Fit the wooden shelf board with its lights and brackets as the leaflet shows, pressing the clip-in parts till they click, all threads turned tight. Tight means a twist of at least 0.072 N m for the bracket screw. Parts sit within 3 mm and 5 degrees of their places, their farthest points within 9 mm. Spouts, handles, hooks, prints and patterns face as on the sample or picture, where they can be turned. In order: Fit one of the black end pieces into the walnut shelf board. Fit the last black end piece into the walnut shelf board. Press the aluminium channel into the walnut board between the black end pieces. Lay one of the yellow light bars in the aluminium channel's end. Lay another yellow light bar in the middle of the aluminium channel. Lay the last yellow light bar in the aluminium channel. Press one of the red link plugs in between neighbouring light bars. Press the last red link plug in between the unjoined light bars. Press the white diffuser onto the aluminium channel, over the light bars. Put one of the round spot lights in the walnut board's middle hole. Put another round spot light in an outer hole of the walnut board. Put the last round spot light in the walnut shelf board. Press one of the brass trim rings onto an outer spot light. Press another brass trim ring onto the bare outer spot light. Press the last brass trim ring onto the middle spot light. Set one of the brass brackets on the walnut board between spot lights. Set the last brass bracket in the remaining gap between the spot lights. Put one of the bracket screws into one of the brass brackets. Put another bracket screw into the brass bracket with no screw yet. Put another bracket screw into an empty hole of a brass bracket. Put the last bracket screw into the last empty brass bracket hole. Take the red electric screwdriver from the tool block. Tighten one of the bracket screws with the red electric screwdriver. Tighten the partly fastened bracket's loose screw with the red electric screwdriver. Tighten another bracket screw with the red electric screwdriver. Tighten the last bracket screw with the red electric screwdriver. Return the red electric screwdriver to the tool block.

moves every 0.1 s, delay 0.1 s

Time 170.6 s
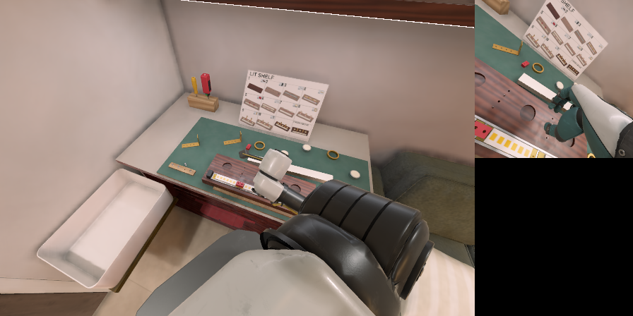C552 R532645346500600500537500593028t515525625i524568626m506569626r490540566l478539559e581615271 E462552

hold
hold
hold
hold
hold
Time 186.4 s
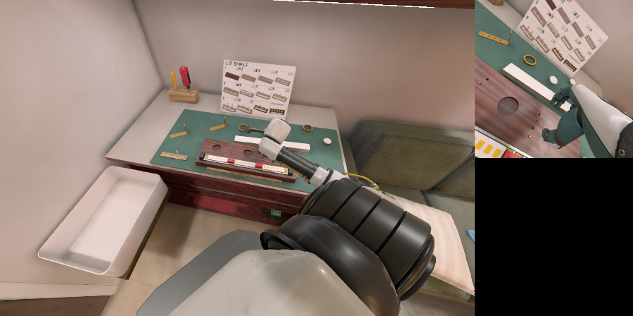C552 R536650387500600499518501598052t515513624i524580625m506580625r490541566l479540559e582607297 E462552

R522503550501499500500
R518513540501498500500
R513522530
R506524515
R502520505
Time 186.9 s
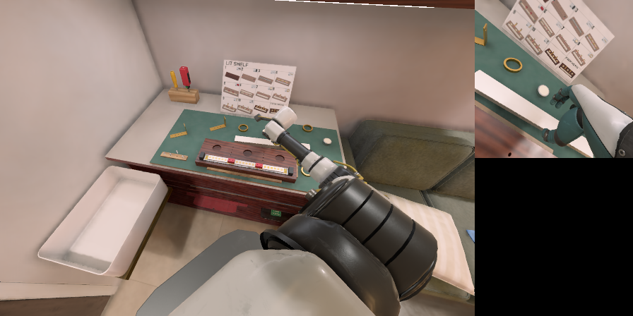C552 R546657408499600499516501599052t515513624i524580625m506580625r490541566l479540559e571608307 E462552

R499511499
hold
hold
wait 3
R499499498
hold
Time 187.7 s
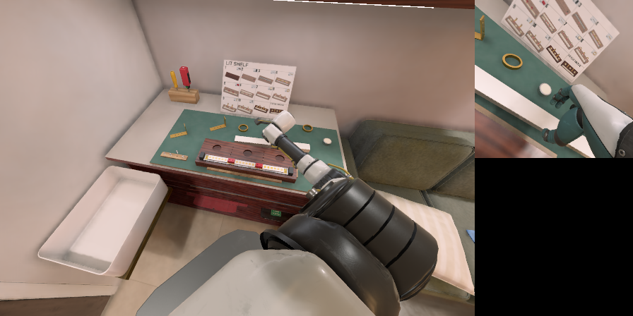C552 R546660408500600500516500599052t515513624i524580625m506580625r490541566l479540559e570610307 E462552

hold
hold
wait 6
R500505499
R500513498
R500518498
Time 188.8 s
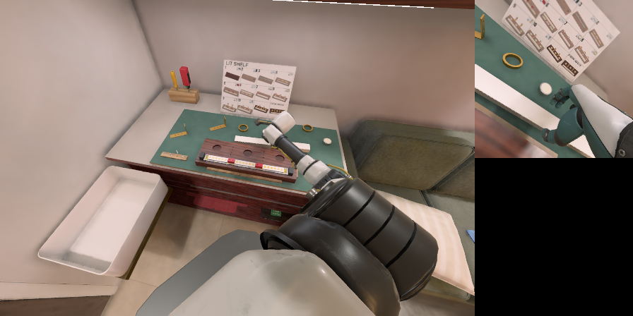C552 R546662408500600500516500599052t515513624i524580625m506580625r490541566l479540559e569610306 E462552

R499517499500500499500t500505500i500495500m500495500
R499512499
R499507499t500505500i500495500m500495500
R500502499500500500500t500504500i500495500m500495500
Rt500504500i500495500m500495500
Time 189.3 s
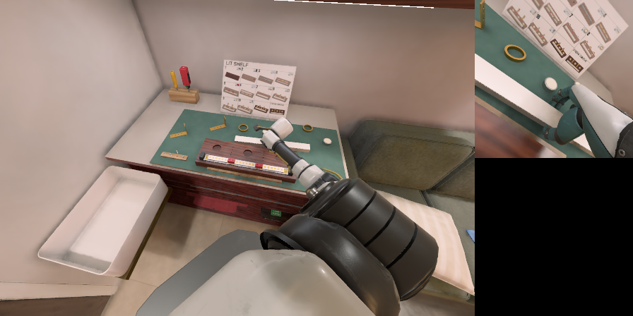C552 R546668407500600500516500599040t515519625i524573625m506574625r490541566l479540559e565613305 E462552

Rt500504500i500495500m500495500
Ri500499500m500499500
R499499499t501510498i500497499m500497499r500500498l500500499
Rt501517496i499494498m500494498r500500497l500500497
Rt501517496i499492498m500493497
Rt501518496i499490498m500491497r500500497l501500498
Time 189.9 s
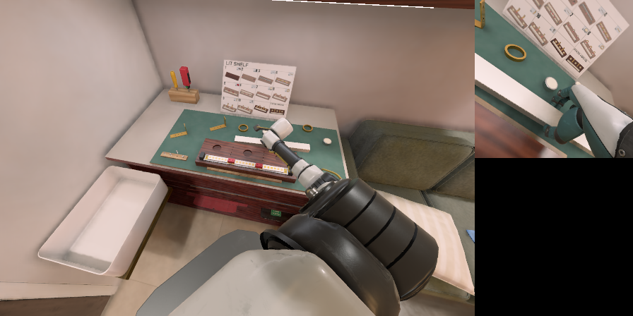C552 R546668407500600500516500599035t515522624i524571625m506571625r490541563l479540557e565613306 E462552

Rt501517496r500500497l501501498
Rl501501498
Rr500500497l500500498
R500492499l500500498
R499479498
R494465493r500501497l500500498
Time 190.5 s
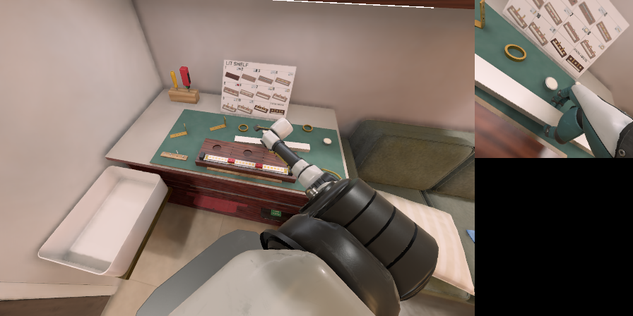C552 R546668407500600500516500599035t515522624i524571625m507571625r490540560l479540554e565613306 E462552

R485456484
R474459471500501499500
R465470462r499501499l500501499
R459481456499502498500
R456487453
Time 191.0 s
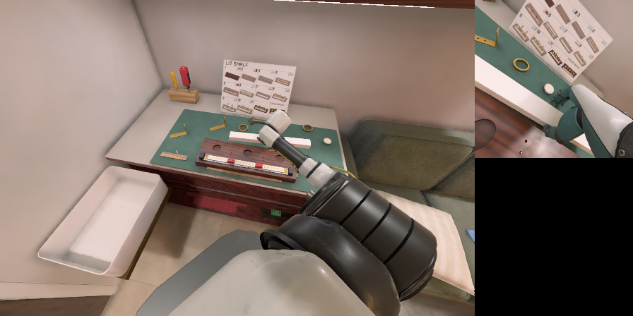C552 R537652398501600500517500599035t515522624i524571625m507571625r490542557l479541552e573610303 E462552

R456488453499502499500
R457489453500502499500
R458491455499502499500
R462495460499502499500
R470501470499501499500
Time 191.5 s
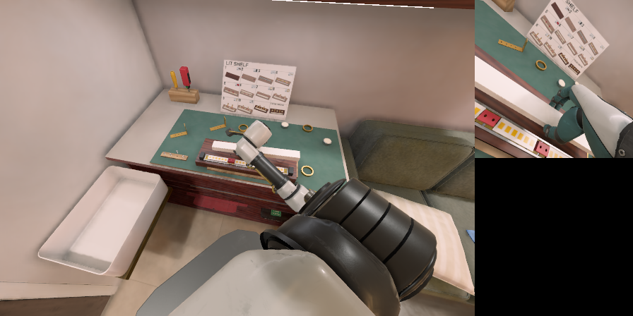C552 R516647375503600499520500598035t515521624i524571625m507571625r490542556l478541551e551627287 E462552

R482509481
R492510491
R498506497
hold
R499499499
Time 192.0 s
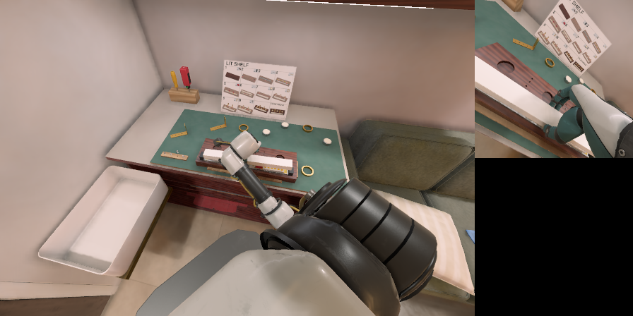C552 R510650368504600499521500598035t515521624i524571625m507571625r490542556l478541551e544630281 E462552

Rt503517496m499491498r500501499
hold
hold
hold
hold
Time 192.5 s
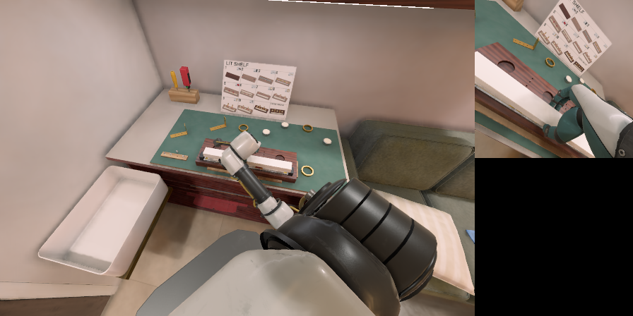C552 R510650368504600499521500598035t517521624i524571625m506571625r490543556l478541551e543630281 E462552

Rt500518496
hold
hold
R499500500501499499500
R499502500502497498500
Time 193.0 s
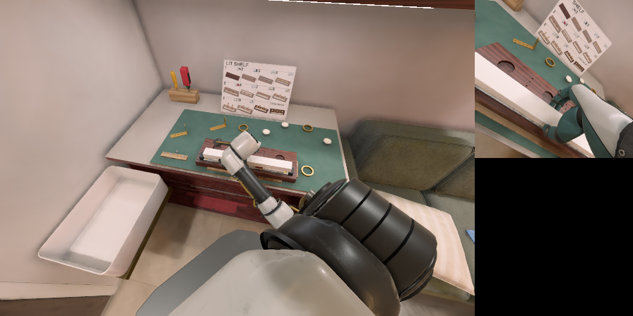C552 R510650368504600499521500598035t516521624i524571625m506571625r490543556l478541551e543630281 E462552

R498503500501497498500
R497502501498498499500
R496502502496499501500
R498503503495500503500
R500504503495500504500
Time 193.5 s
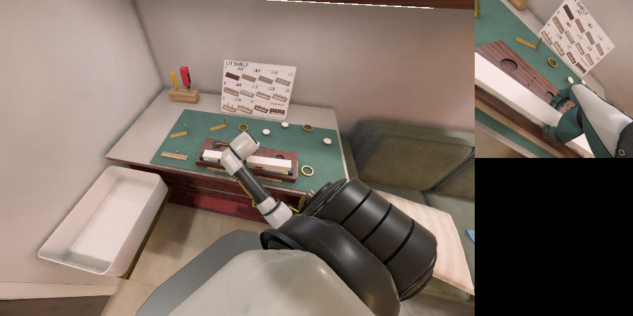C552 R509652369505600497517502598035t516521624i524571625m506571625r490543556l478541551e543630282 E462552

R502503503494501504500
R502503503494501503500
R501503504493500503500
R500504503494500502500
R500504502496500502500
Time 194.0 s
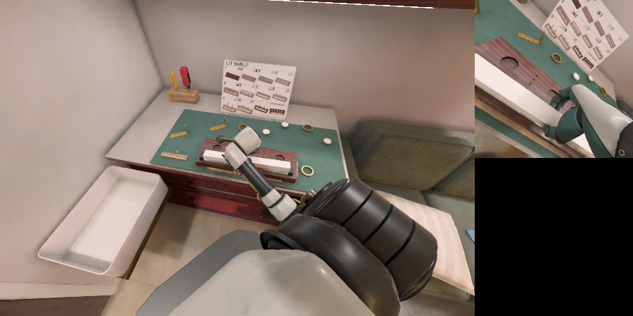C552 R510655370499599486517513598035t516521624i524571625m506571625r490543556l478541551e547628288 E462552

R500505501497500501500
R499503499
R499502496500500500500
R498503493503500499500
R498503492508500498500
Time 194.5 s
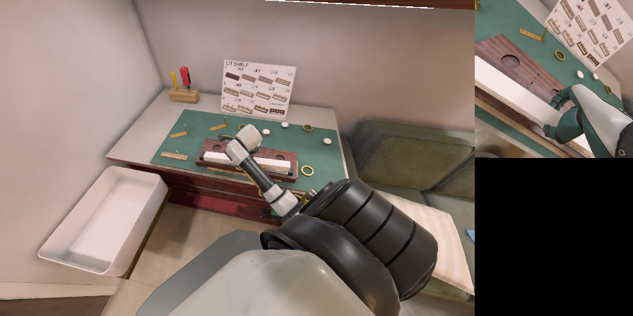C552 R510656371498599483517517597035t516521624i524571625m506571625r490543556l478541551e548627289 E462552

R498504491511500497500
R500498501497500501500
hold
hold
hold
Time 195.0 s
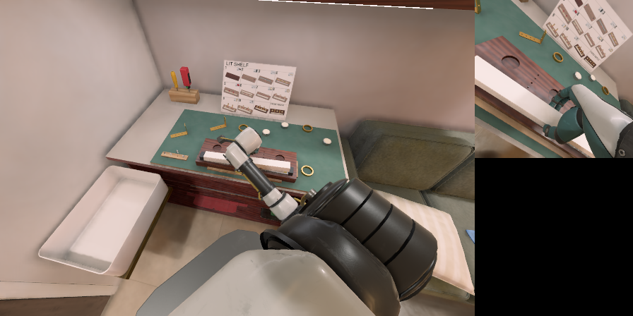C552 R510656371498599485517515597035t516521624i524571625m506571625r490543556l478541551e548628288 E462552

Rt500518496i499492498
hold
R499497499
R499493499
R499487498501500499500
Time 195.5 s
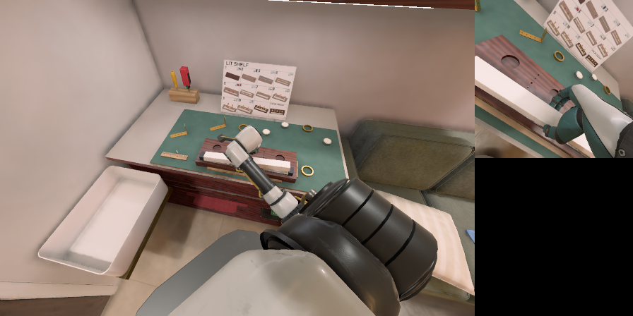C552 R510655370498599485517515597035t516521624i523571625m506571625r490543556l478541551e548628288 E462552

R499481497504500498500
R499482495507500496500
R499487493510499495500
R499493492510499495500
R499497494508500496500
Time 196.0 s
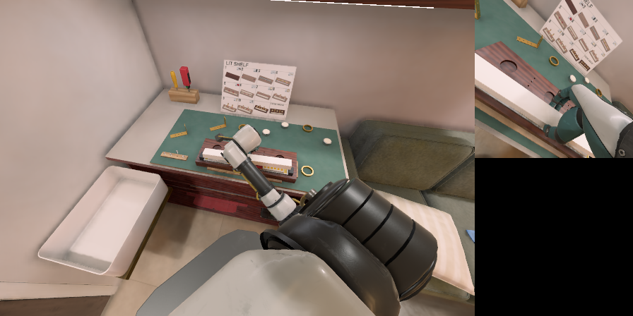C552 R510649369503600495517504598035t515521624i523571625m506571625r490543556l478541551e545630283 E462552

R499498496
R499498498502500499500
hold
hold
hold
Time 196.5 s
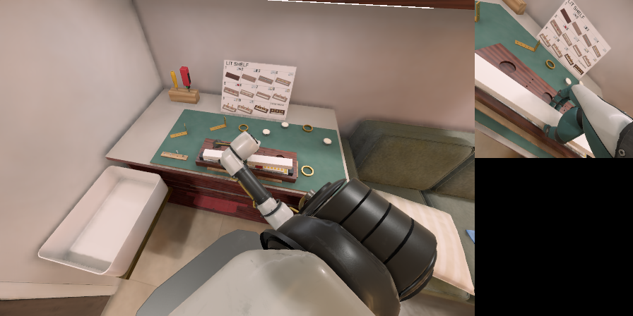C552 R510649368506600501517498598035t515521624i523571625m506571625r490543556l478541551e543631280 E462552

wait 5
R499500500
R499502500500501500500
R499504500500502500500
R499505500500503500500
R497504501498502500500
R496502502496501501500
